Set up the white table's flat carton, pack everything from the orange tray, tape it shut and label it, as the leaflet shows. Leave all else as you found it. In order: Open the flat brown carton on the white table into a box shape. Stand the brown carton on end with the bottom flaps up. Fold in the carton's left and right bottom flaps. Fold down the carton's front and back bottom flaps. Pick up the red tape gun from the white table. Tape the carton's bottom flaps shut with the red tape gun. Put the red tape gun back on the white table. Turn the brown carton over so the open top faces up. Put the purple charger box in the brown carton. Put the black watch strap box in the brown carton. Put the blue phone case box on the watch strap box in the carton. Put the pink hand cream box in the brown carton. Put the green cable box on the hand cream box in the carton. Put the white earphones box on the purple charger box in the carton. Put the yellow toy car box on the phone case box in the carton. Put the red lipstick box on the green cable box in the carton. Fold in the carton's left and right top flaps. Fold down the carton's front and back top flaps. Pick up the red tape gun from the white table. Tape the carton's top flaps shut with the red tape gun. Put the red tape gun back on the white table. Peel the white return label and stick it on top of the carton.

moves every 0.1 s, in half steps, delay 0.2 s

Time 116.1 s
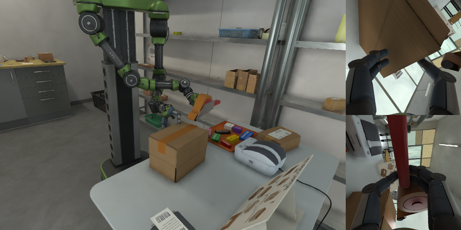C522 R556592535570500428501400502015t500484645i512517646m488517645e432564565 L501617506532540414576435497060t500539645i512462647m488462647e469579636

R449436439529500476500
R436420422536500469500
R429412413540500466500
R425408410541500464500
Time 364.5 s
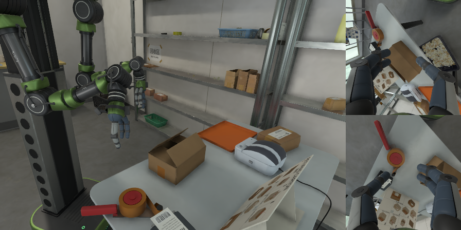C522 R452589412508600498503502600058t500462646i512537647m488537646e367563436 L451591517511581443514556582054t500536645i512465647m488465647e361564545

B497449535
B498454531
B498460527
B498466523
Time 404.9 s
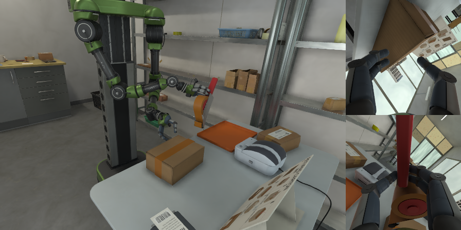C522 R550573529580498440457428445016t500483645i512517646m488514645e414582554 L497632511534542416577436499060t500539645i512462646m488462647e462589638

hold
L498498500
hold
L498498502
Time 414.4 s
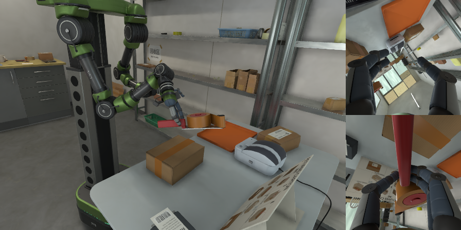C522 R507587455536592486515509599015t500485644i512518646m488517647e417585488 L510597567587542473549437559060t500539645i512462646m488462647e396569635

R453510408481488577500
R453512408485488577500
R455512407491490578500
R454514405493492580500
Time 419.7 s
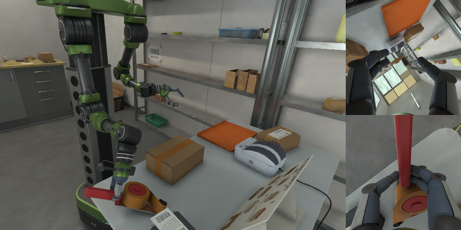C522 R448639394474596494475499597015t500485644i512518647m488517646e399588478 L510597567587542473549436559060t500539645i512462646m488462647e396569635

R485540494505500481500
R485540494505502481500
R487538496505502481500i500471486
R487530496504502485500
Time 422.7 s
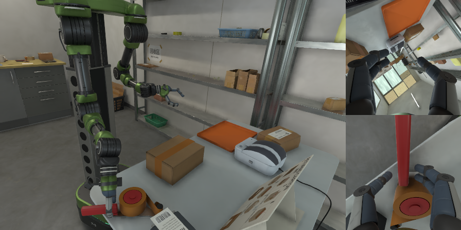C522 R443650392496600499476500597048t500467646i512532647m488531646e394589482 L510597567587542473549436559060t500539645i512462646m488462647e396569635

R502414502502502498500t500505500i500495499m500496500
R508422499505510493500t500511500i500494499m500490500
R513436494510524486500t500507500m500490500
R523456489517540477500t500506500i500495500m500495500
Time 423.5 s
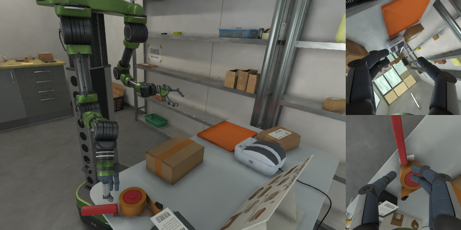C522 R449632391512599509501491600028t500477646i512524646m488522646e397588476 L510597567587542473549436559060t500539645i512462646m488462647e396569635

R536492483527568464500t500500499i500498500m500499500
R536494485527568464500t500498501
R536492485527568464500
R537494487527568464500
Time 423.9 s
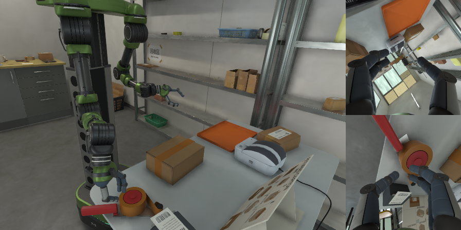C522 R455631388536592515533473590023t500480644i512521646m488519646e399587470 L510597567587542473549436559060t500539645i512462646m488462647e396569635

R536492485527568464500m500501500
R536494485527568464500
R538492486527568464500
R539494488527568464500
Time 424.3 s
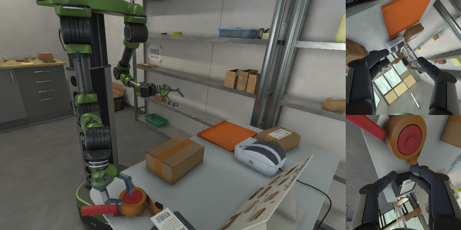C522 R461629386558581510555452568026t500478646i512521646m488521646e399586468 L510597567587542473549436559060t500539645i512462646m488462647e396569635

R539494488527568464500
R537494489527568464500
R537494489527568464500
R539494488527570464500
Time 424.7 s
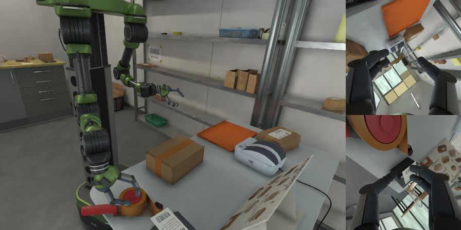C522 R468628383574567496564432537026t500478646i512521646m488521646e399586468 L510597567587542473549436559060t500539645i512462646m488462647e396569635

R539494488527570464500
R541494488527568464500
R539494490525566464500
R533494491522556471500
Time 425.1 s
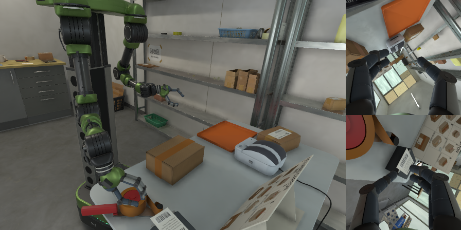C522 R475627381581554476556417502026t500478646i512521646m488521646e399587470 L510597567587542473549436559060t500539645i512462646m488462647e396569635

R523494495517542477500
R514496496510526486500
R506496499
R502498500
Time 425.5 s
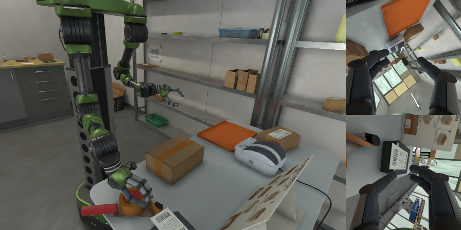C522 R479627379579546460542411480026t500478646i512521646m488521646e399587472 L510597567587542473549436559060t500539645i512462646m488462647e396569635

hold
hold
R502506502
R505514503
R511532507500498500500
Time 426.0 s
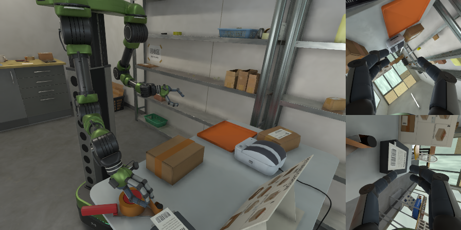C522 R480627379579546458540411479026t500478646i512521646m488521646e399587472 L510597567587542473549436559060t500539645i512462646m488462647e396569635

R515548508500496500500
R521560509
R523562507500496498500
R527550502
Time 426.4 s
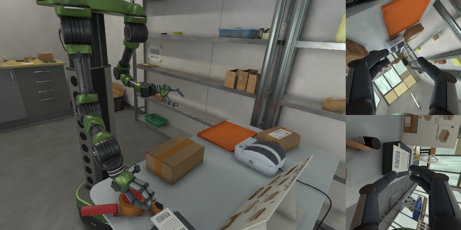C522 R482632380579546459541411479026t500478646i512521646m488521646e399587472 L510597567587542473549436559060t500539645i512462646m488462647e396569635

R528534498500498500500
R529518492500498500500
R531508488
R527502488
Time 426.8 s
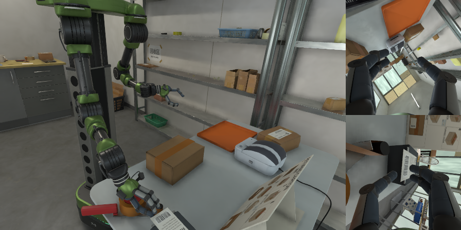C522 R486640380580545461540411480026t500478646i512521646m488521646e401587470 L510597567587542473549436559060t500539645i512462646m488462647e396569635

R521500491
hold
hold
hold
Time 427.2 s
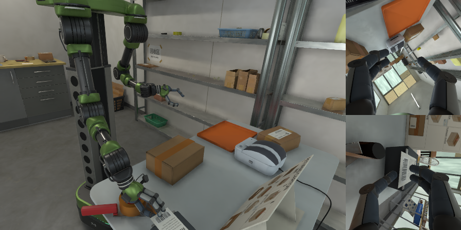C522 R490641378580545461541411480026t500478646i512521646m488521646e404585466 L510597567587542473549436559060t500539645i512462646m488462647e396569635

Rt500505500i500497500m500496500
Ri500496500
Rt500506499m500496500
Rt500506499i500496500m500496500
Rt500505500i500496500m500496500
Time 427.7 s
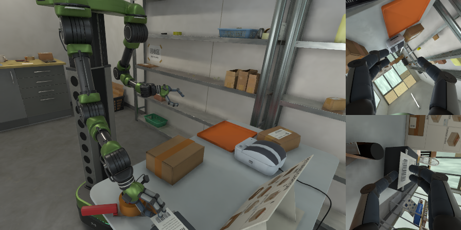C522 R491641378580545461541411480019t500482646i512519646m488518646e405585466 L510597567587542473549436559060t500539645i512462646m488462647e396569635

Rt500504500i500496500m500496500
Rt500504500i500496500m500496500
Rt500504500i500496500m500496500
Rt500504500i500496500m500496500
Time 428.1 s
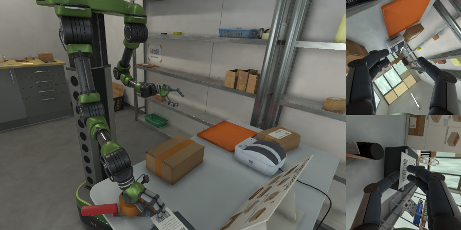C522 R491641378580545461541411480009t500488645i512514646m488514646e405585466 L510597567587542473549436559060t500539645i512462646m488462647e396569635

Rt500504500i500496500m500495500
Rt500504500i500496500m500495500
Ri500496500m500495500
Rt500501500i500499500m500499500
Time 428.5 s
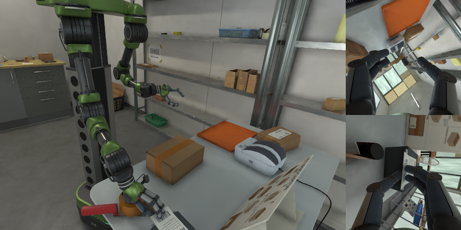C522 R491641378580545461541411480000t500492645i512510646m488509647e405585466 L510597567587542473549436559060t500539645i512462646m488462647e396569635

Rt500505497i500497498m500497498
Rt500509495i500494497m500494497
Rt500510494i500492496m500493496
Rt500509496m500492497
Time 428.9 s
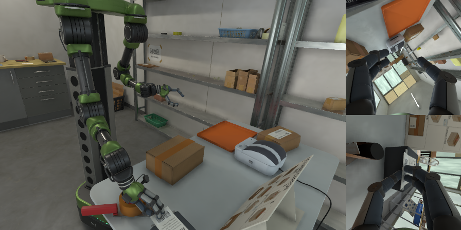C522 R491641378580545461541411480000t500493646i512509647m488508647e405585466 L510597567587542473549436559060t500539645i512462646m488462647e396569635

hold
hold
R497494505
R493488507
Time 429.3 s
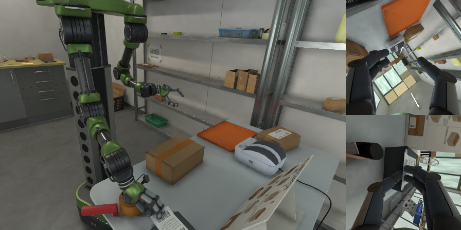C522 R491641378580545461540411480000t500494644i512509646m488507646e405585466 L510597567587542473549436559060t500539645i512462646m488462647e396569635

R488480514
R483468521
R481452523
R483438521
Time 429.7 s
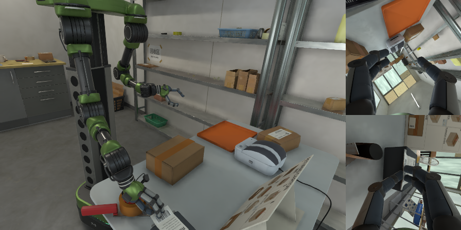C522 R490639378580545461541411480000t500495644i512509646m488507647e404585467 L510597567587542473549436559060t500539645i512462646m488462647e396569635

R486428516t500505498i500495498
R490424512t500503499i500496499m500494497
R493434507
R495450505
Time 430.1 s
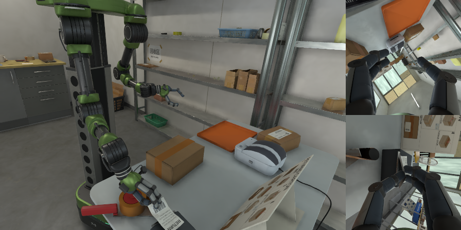C522 R487630382580545461541411480000t500495644i512508646m488507647e401587471 L510597567587542473549436559060t500539645i512462646m488462647e396569635

R497470505t500504498
hold
hold
hold
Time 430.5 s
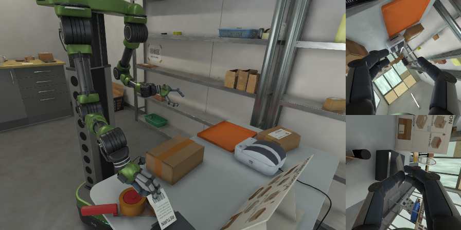C522 R487622382580545461541411480000t500495645i512508646m488507646e401587472 L510597567587542473549436559060t500539645i512462646m488462647e396569635

hold
R498494500 L498496502
R498484500e500486500 L498486502e500486500
R498468500e500470500 L498470502e500470500
R500450500e500454500 L498452500e500454500
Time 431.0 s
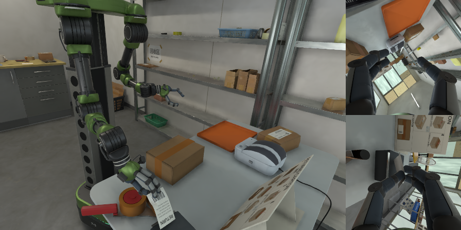C522 R487621383580545461541411480000t500495644i512508646m488507646e401587472 L510597567587542473549436559060t500539645i512462646m488462647e396569635

R500436502e500446500 L498436500e500446502
R498432502e500444500 L498432500e500442502
R498434502e500442500 L498436502e500442500
R498438500e500442500 L498438502e498442500
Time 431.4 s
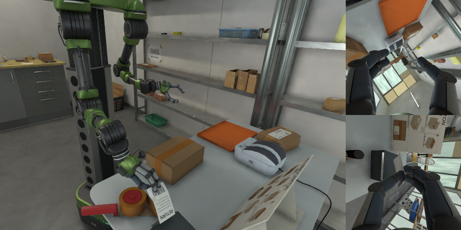C522 R487614382580545461541411480000t500495644i512508646m488507646e401582472 L510590567587542473549437559060t500539645i512462646m488462647e396564635

R498442500e500442500 L498440502e500442500
R498444500e500442500 L498442500e500442500
R498442502e500442500 L498442500e500442500
R498442502e500442500 L500442500e500442498
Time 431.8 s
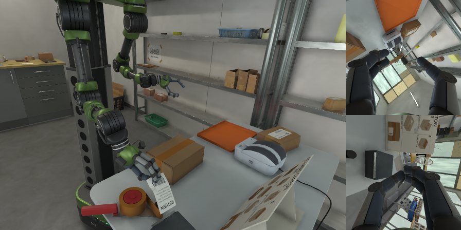C522 R487603382580545461541411480000t500495644i512508646m488507646e401570472 L510579567587542473549436559060t500539645i512462646m488462647e396552635

R500442502e500442500 L500442502e500442498
R500448502e500442500 L498450502e500444498
R500462500e500450500 L498464502e502452498
R498478500
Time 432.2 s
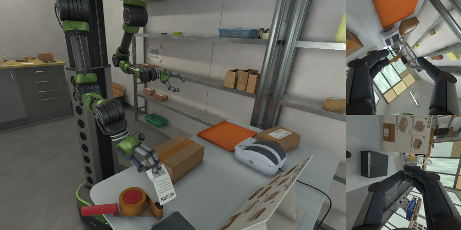C522 R487594383580545461541411480000t500495644i512508646m488507646e401561472 L510570567587542473549437559060t500539645i512462646m488462647e396543635

hold
hold
hold
R500498514500494500500 L503498493492498501500t500498500i500502500m500503500
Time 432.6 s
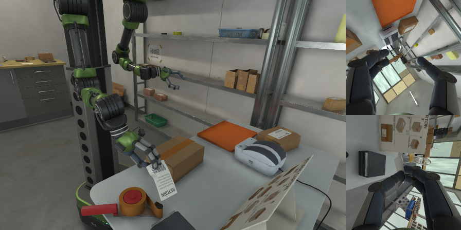C522 R487592382580545461541411480000t500495644i512508646m488507646e401557472 L510568567587542473549436559060t500539645i512462646m488462647e396539635

R500502528500484498500 L508502485482494504500t500489500i500511500m500511500
R502508556501468496500 L516508467467490509500t500488500i500512500m500512500
R504514582503452493500 L526514452451484511500t500488500i500512500m500512500
R507518604503438492500 L532518439439480515500t500489500i500512500m500512500
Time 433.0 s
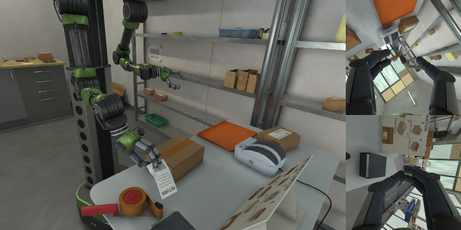C522 R487593386583545467541411483000t500495644i512508646m488507646e400558473 L511568565586542472549442565044t500531645i512469646m488470647e399541634

R508520616505430491500 L537522432432476516500t500499500i500501500m500502500
R507522624505426489500 L537522430428476518500t500495499i500504499m500505499
R509520624505424489500 L537522430426476519500t500498500i500501500m500501499
R510522628505424489500t500505498i500495498m500493497 L535522430426474519500t500496499i500504499m500504499
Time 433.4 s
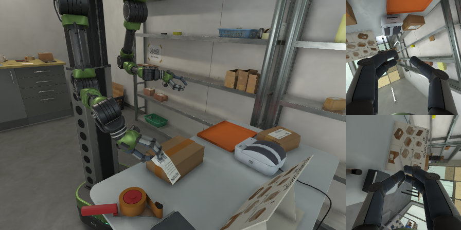C522 R489596404591542498541409495000t500495644i512508646m488507646e398558476 L517571555587538468544472586030t500524645i512477646m488478647e409549627

R510522626505424489500t500504498m500494497 L531522433428472518500t500499501i500502501m500503501
R510522628505424489500i500496498 L527522436430470520500i500501500m500501500
R512522628505424491500 L522522438430470520500t500496499i500502499m500502499
R512522628503424492500m500495498 L516522441432466520500t500499500i500501500m500501500
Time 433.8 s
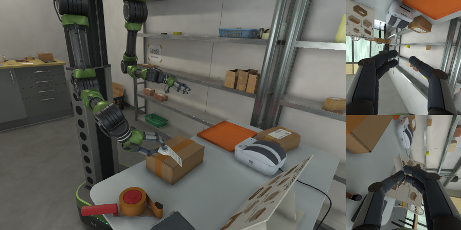C522 R490600424586536536535407509000t500495644i512507646m488506646e398558476 L522575544588533467531513594023t500521645i512479646m488481647e418555617

R512520628503424492500 L513522446432464520500t500497499i500503500m500503500
R512522628505424489500 L507522449434462521500t500500501i500501501m500500501
R514522627505424489500 L503522451436460521500t500498500i500501500m500501500
R513520623505426491500 L500522454437458523500t500501500m500499500
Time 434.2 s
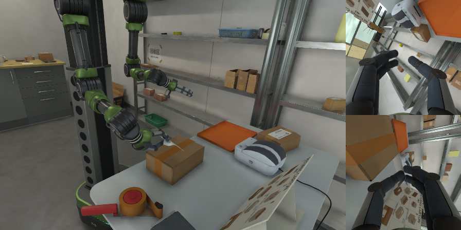C522 R492603445566531569525405520000t500495644i512507646m488506646e403557474 L525579535591531472510549586019t500518645i512482646m488483646e425558607

R513520617503432492500 L498522454439456525500t500501500
R511514593503446493500 L494522456439456527500
R508510570501460494500 L492522457441454526500
R504504540 L490522459443454528500
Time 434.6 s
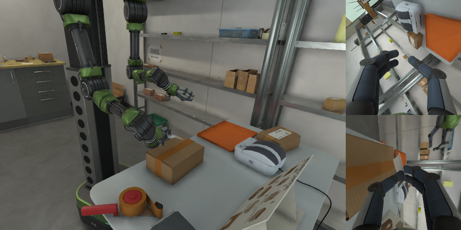C522 R494607464537527589511404524000t500495644i512507646m488506646e410555472 L525582527592535482484575564020t500519645i512482646m488482646e431560599

R501502520500488498500 L490520459446452530500
R499500506500496500500 L490520459448450534500
L488520459450450535500
L488520461453448539500
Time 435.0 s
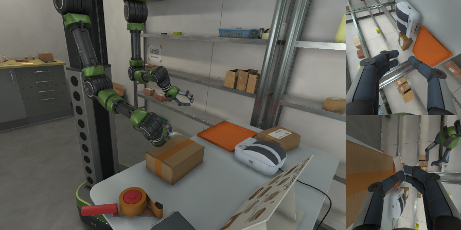C522 R494607469528526592507403525000t500495644i512507646m488506646e413555472 L523586521589546494458585532020t500519645i512482646m488482646e436560591

L486520462455448541500
R498498502 L487520463458448542500
L486522462460450544500
L488522461462450546500
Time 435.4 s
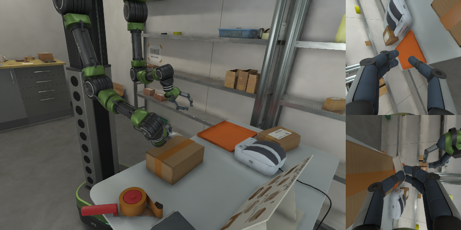C522 R494607469528526592508403525000t500495644i512507646m488506646e413555472 L521590515577563504437577496020t500519645i512482646m488482646e441560583

L488522461465450549500
L490522461469452553500
L490524459472452557500
L492524459474454558500
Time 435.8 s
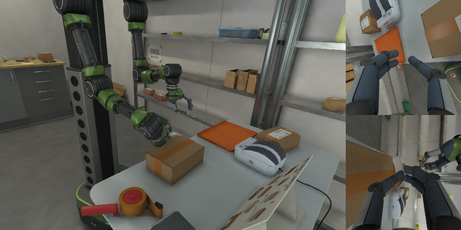C522 R494607469528526592508403525000t500495644i512507646m488506646e413555472 L519594509556582509425555463020t500519645i512482646m488482646e448558576

L492524459474456560500
L492524459476458560500
L492522461478460560500
L494518469481466549500
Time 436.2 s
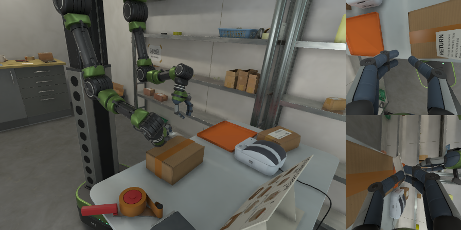C522 R494607469528526592508403525000t500495644i512507646m488506646e413555472 L517599503529595508424528441020t500519645i512482646m488482646e454556571

L495512478485474536500
L496508488491486521500
hold
hold
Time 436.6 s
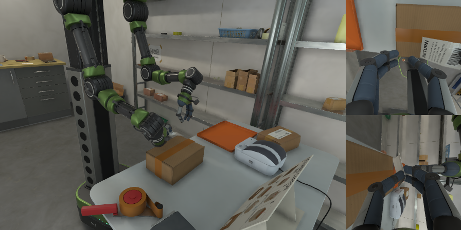C522 R494607469528526592508403525000t500495644i512507646m488506646e413555472 L516602497502600501433502426020t500519645i512482646m488482646e462553567

hold
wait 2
Rt500503499m500494497
L501498504
hold
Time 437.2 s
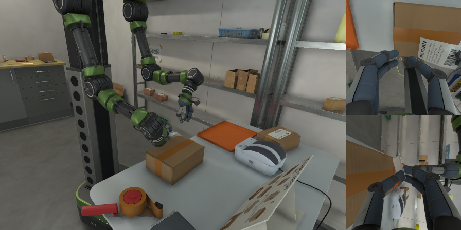C522 R494607469528526592508403525000t500495644i512507646m488506646e413555472 L516602497500600500433500426020t500519645i512482646m488482646e463553567

hold
hold
L498500502
hold
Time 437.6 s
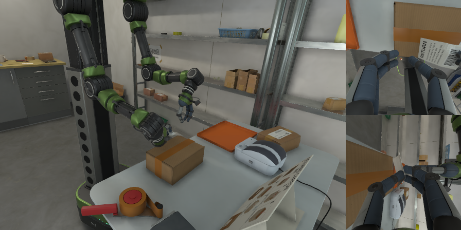C522 R494607469528526592508403525000t500494645i512507646m488506646e413555472 L516602497500600500433500426020t500519645i512482646m488482646e463553567

hold
R499504504 L499500504
R499510506 L497502505500498500500
R499522510 L497506508
R500532512 L495512511
R498540514500498500500 L496514515
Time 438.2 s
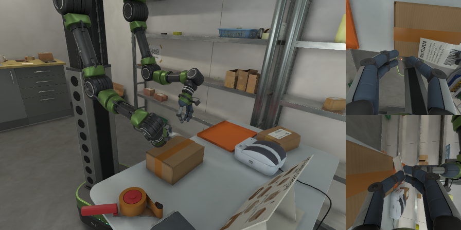C522 R494609469528526592508403525000t500494645i512507646m488506646e413555472 L516603497500600500433500425020t500519645i512482646m488482646e462553567

R498546516t500503499i500498499m500496498 L494516515500498500500
R498546512494498501500t500501500i500499500m500499500 L494518513
R495542511486498504500t500499500i500501500m500501500 L493520509
R495536505477500507500t500498500i500502500m500502500 L495522505
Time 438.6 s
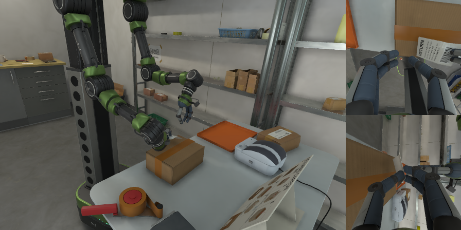C522 R494616472527526593508403525000t500494645i512508646m488506646e415554472 L515605499500600500434500425020t500519645i512482646m488482646e461554569

R492534501467500509500 L494522503
R492530497463500509500i500501500 L494524499
R491526495461500510500i500499500 L494524499
R495522497465500509500 L495522497
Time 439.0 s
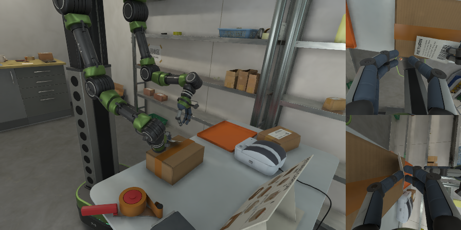C522 R493622472525540588511409539000t500492645i512509646m488508646e413555475 L515609500500600500434500425020t500519645i512482646m488482646e461554569

R496520499469500508500 L496520499
R498518500471500508500 L496518499
R498516500473500508500 L496518499
R496514503477500507500 L496516499
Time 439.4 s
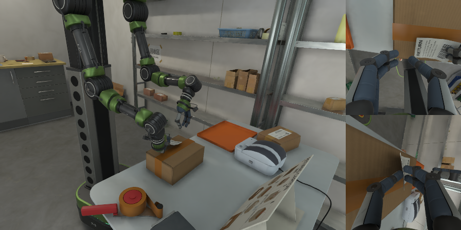C522 R493626471523557579516418555000t500492645i512508646m488508646e411556478 L514612499500600500434500425020t500519645i512482646m488482646e460554569

R496510501480500505500 L496514499
hold
R498502500 L498504500
hold
